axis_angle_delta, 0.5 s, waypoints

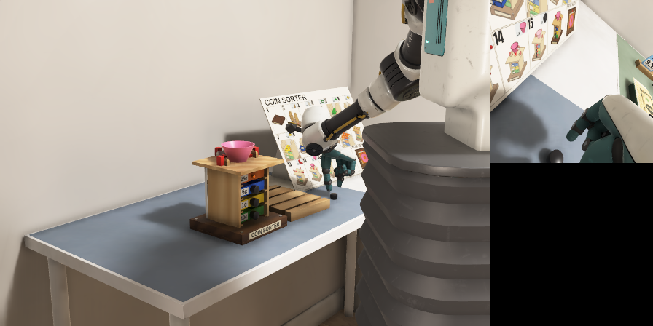R 72 -778 43, -3 -2 -100, -71 -70 3, 17, tips 15 24 125, 15 70 125, 7 44 74, -10 41 66, -21 39 59. Base. Camera 349 850 516, -1 -97 -24, -100 2 -1

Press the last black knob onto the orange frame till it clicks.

position: 0.0 0.0 -2.6; thumb: 0.0 0.0 0.0; index: 0.0 0.0 0.0; middle: 0.0 0.0 0.0; ring: 0.0 0.0 -0.1; little: -0.1 0.0 -0.1
base: 0.0 0.0 0.0
